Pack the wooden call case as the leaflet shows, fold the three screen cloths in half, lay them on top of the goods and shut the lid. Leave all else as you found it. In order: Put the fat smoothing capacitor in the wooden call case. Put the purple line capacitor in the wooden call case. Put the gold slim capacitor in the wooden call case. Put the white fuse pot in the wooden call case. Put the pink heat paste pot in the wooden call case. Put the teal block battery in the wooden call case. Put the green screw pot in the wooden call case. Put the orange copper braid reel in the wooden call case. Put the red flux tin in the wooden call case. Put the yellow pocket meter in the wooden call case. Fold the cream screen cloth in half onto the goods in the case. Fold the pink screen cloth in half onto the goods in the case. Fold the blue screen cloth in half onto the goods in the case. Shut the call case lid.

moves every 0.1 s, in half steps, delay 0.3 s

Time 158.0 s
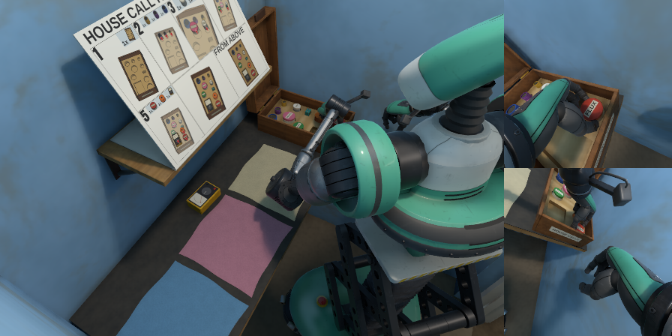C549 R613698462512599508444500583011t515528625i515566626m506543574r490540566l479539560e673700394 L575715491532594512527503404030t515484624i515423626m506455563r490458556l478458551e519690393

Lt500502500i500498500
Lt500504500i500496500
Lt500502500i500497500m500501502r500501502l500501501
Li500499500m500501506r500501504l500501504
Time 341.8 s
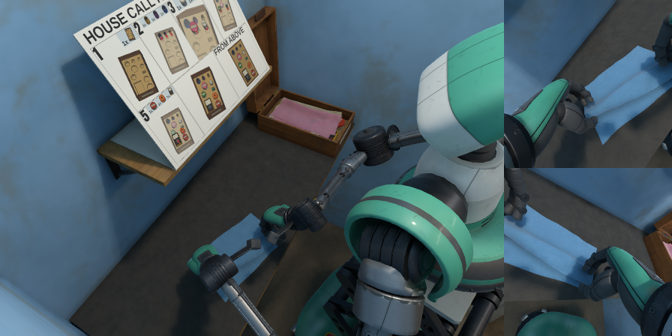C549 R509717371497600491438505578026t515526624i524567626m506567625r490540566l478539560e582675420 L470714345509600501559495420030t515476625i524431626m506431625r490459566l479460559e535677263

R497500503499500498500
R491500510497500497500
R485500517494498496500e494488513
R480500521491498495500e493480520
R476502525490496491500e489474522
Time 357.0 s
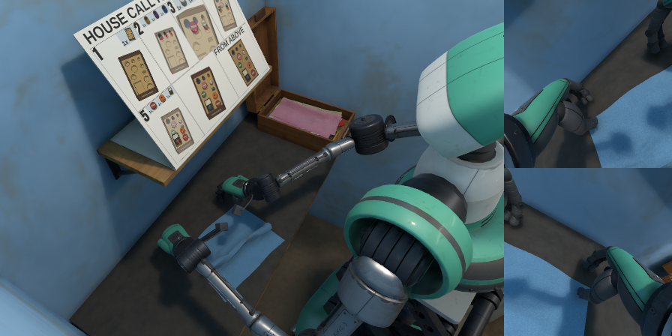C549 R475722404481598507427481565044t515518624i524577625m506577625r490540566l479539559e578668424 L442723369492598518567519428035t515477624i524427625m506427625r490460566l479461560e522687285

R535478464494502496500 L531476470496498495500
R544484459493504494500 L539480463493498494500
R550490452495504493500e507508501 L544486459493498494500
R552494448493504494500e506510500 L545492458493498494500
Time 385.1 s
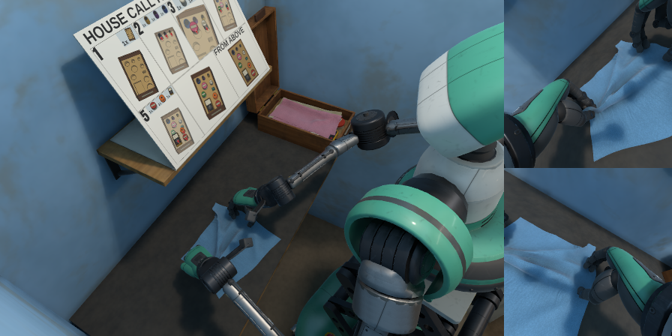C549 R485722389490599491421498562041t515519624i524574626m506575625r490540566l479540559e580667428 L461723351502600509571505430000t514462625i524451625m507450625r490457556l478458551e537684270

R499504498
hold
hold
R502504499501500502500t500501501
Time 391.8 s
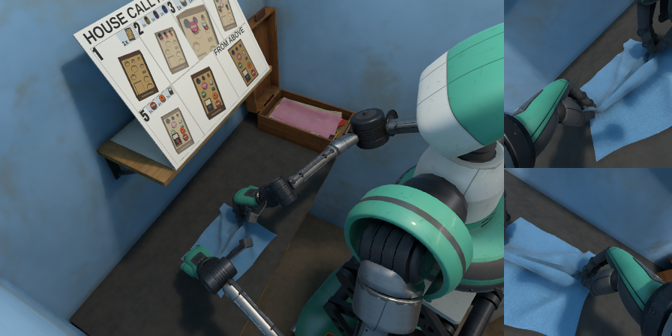C549 R486719389491599496421495561000t516541623i523550624m506553624r490543556l478542551e579666428 L462723350502600509571505430000t514462625i524451625m507450625r490457556l478458551e537684270

hold
hold
hold
Rt501510496i499498499m499495497
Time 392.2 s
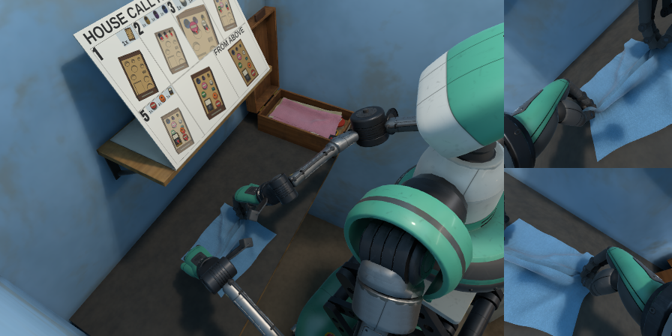C549 R487718390491599496421495561000t516541623i523550624m506553624r490543556l478542551e579665429 L461723351502600509571505430000t514462625i524451625m507450625r490457556l478458551e537685270

Rt500500499i501506501m500503500r500498504l500500502
Rt499489501i501514502m500512501r500497508l501497505
Rt499484502i501515501m500514501r500498506l501497506
Ri500512501m500511501l501498506
Rr500500502
Rr500500502
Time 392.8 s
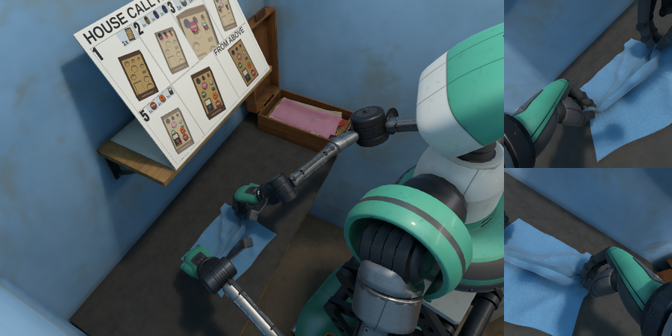C549 R487718390491600496421495561009t515536623i524559625m506560625r490540562l479540555e579665429 L461723351502600509571505430000t514462625i524451625m507450625r490457556l478458551e537685270

Rr500500502l500500501
Rr500500502
hold
hold
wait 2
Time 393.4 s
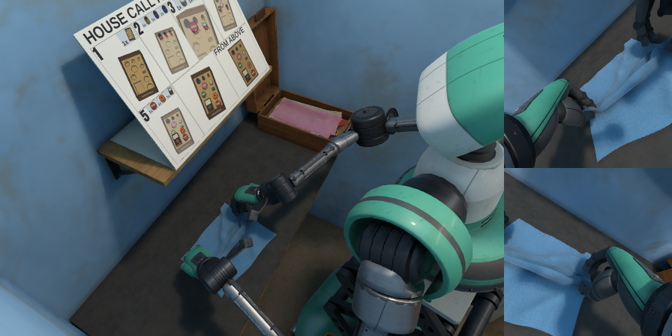C549 R487718390491600496421495561027t515526624i524568626m506568625r490540566l479539560e579665429 L461723351502600509571505430000t514462625i524451625m507450625r490457556l478458551e537685270

hold
R500500500
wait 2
R499504498t500498500i500502500m500502500
R499508498499500498500
R501512497497502499500
R501514497
R499516498500502500500
R499514498
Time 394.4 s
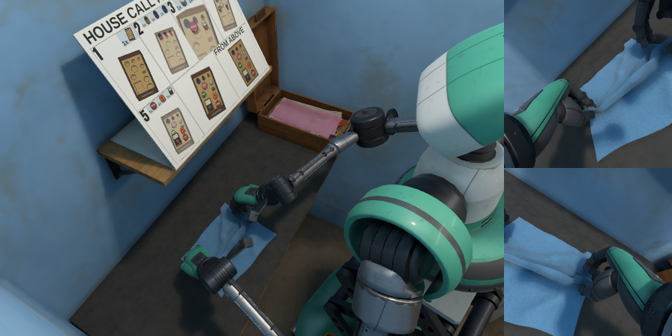C549 R487718390491600496421496561030t515524624i524569626m506569625r490540566l479539560e579665429 L461723351502600509571505430000t514462625i524451625m507450625r490457556l478458551e537685270

R499512498
R499508498
R500504500
hold
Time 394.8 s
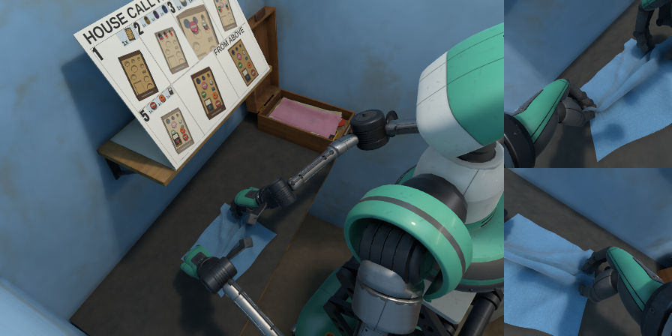C549 R487722390492600495422496562031t515524624i524570626m506570625r490540566l479539560e579667428 L461723351502600509571505430000t514462625i524451625m507450625r490457556l478458551e537685270

hold
R500500500
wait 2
Rt500505500i500494500m500495500
hold
Rt500505500i500494500m500495500
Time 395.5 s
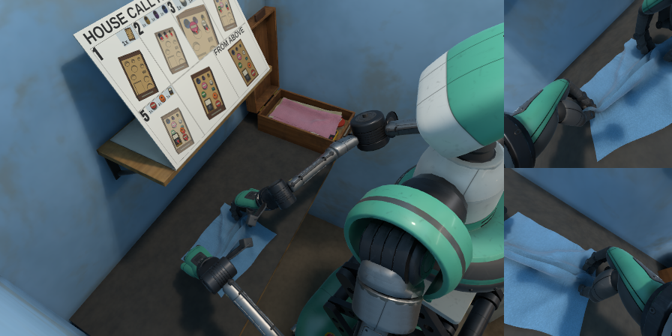C549 R487723389492600495422496562031t515524624i524570626m506570625r490540566l479539560e579667427 L461723351502600509571505430000t514462625i524451625m507450625r490457556l478458551e537685270

Rt500504500i500494500m500495500
Rt500504500i500494500m500495500
Rt500504500i500494500m500495500
Rt500504500i500494500m500495500
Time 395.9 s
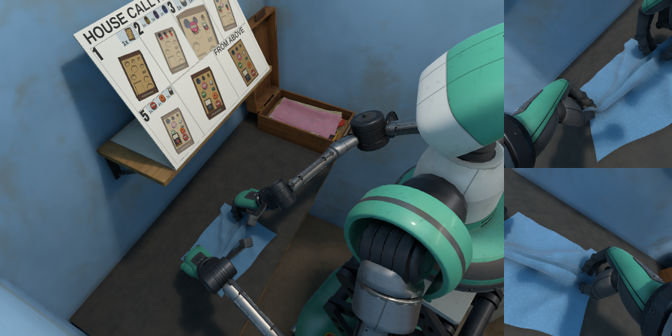C549 R487723389492600495422496562020t515529624i524563626m506564625r490540566l479539560e579667427 L461723351502600509571505430000t514462625i524451625m507450625r490457556l478458551e537685270

Rt500505500i500494500m500495500
Rt500505500i499493500m500495500
Rt500506500i499492499m500494500
Rt500507500i499491498m500494500
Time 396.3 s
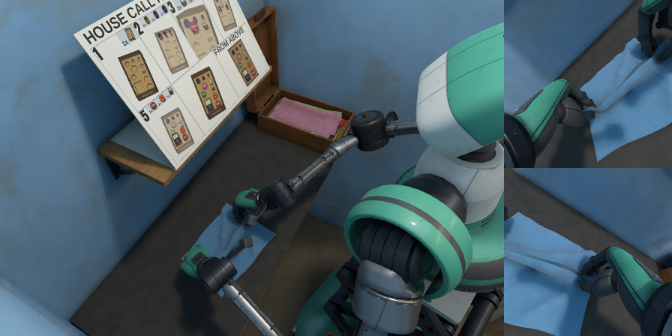C549 R487723389492600495422496562011t515532625i524557626m506559626r490540566l479539560e579667427 L461723351502600509571505430000t514462625i524451625m507450625r490457556l478458551e537685270

R502502499t501508499m500494499
Rt502510499m500493499
Rt502509498i498496499m500497499
Rt503516495i497493497m499494496r500500498l500500498
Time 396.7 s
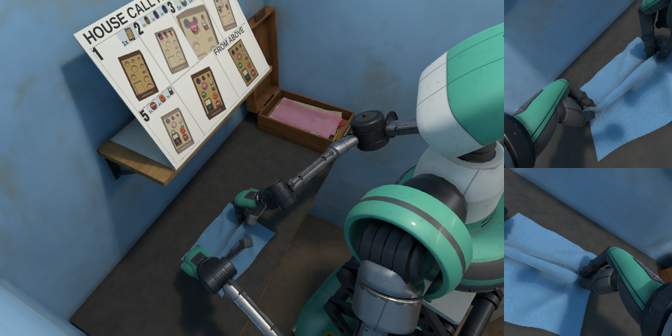C549 R487723389491600495422496562003t513535626i525552626m506553626r490540566l479539560e579667427 L461723350502600509571505430000t514462625i524451625m507450625r490457556l478458551e537685270

Rt504523492i496489496m499490494r500500497l501500497
Rt504524491i496489496m499489494r500500497
Rr500500497l501501497
Rr500500497
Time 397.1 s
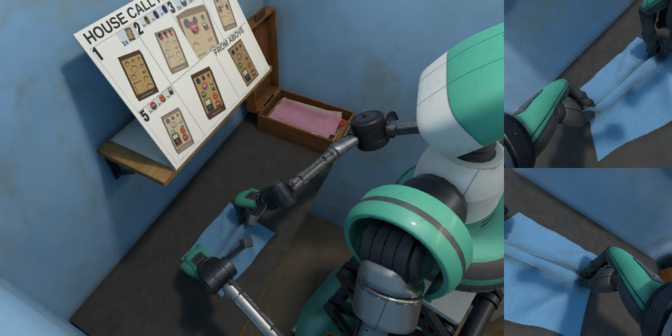C549 R487723389491600495422496562000t513536626i525550626m507552627r490540566l479539559e579667427 L462723350502600509571505430000t514462625i524451625m507450625r490457556l478458551e537685270

Rr500500497l500500498
Rr500500497l500500498
Rl500500498
Rr500501497l500501498
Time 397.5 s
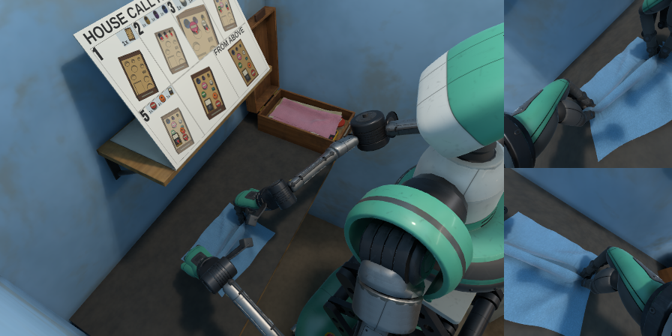C549 R487723389492600495422496562000t513537626i524549625m508553626r490540561l479540555e580667427 L462723351502600509571505430000t514462625i524451625m507450625r490457556l478458551e537685270

Rl500501498
hold
Rr500501499l500501499
Rl500501499
Rr500501499
Rr499501499
Rr499501499
hold
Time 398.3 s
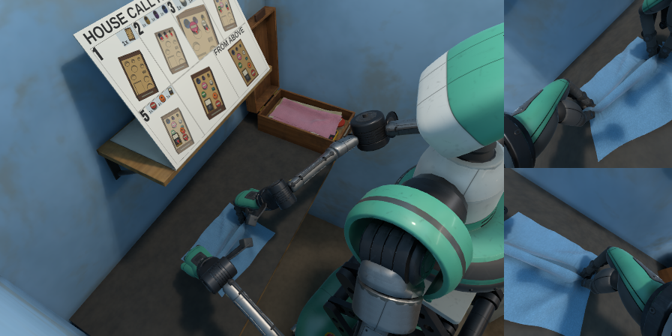C549 R487723389492600495422496562000t513537626i524549625m508553626r490542556l478542551e579667427 L462723351502600509571505430000t514462625i524451625m507450625r490457556l478458551e537685270

hold
R500498500r500501500 L500498500
R500496500 L500496500
R498492501 L500492500
R498488501 L500490500
R500484500 L500486500
R502480499 L500482500
R500478500 L500478500
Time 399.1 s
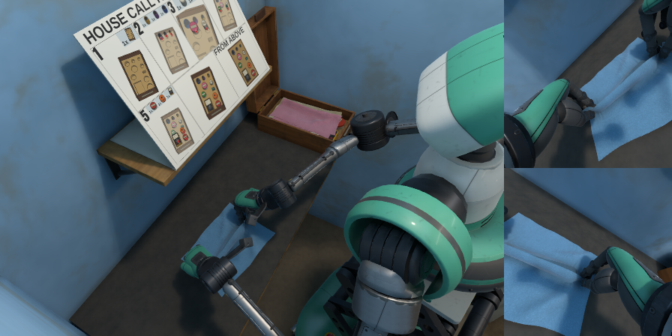C549 R487722389492600495422496562000t513537626i524549625m508553627r490543556l478542551e579667427 L461722351502600509571505430000t514462625i524451625m507450625r490457556l478458551e537684270

R501476502 L500478500
R500472500 L500478500
R500472500 L500476500
R500472500e494484507 L500476500
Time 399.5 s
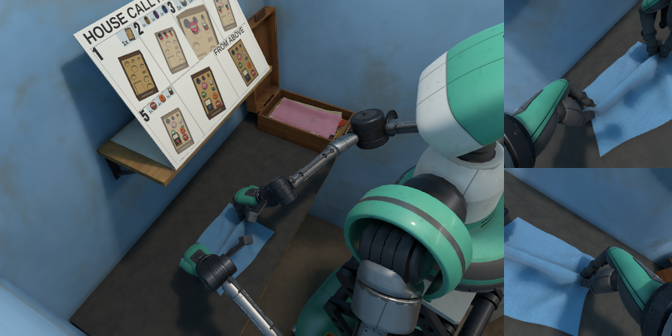C549 R487718389491600495422496562000t513537626i524549625m508553627r490543556l478542551e579666428 L461719351502600509571505430000t514462625i524451625m507450625r490457556l478458551e536684270

R501474502 L500478500
R500478500 L500480500
R500482500 L500484500
R500486500 L500488500
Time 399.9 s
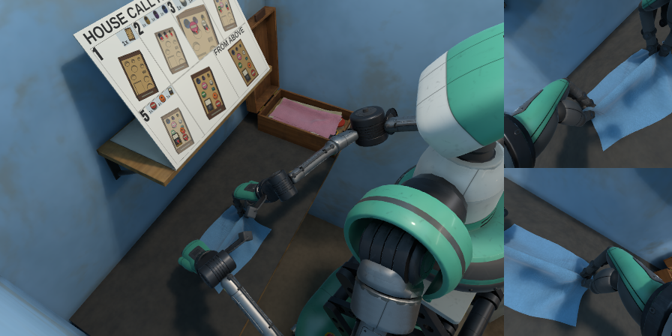C549 R487713389491600495422496562000t513537626i524549625m508553627r490543556l478542551e579664429 L461714350502600509571505430000t514462625i524451625m507450625r490457556l478458551e535683269

R500492500 L500492500
hold
R500498500
hold
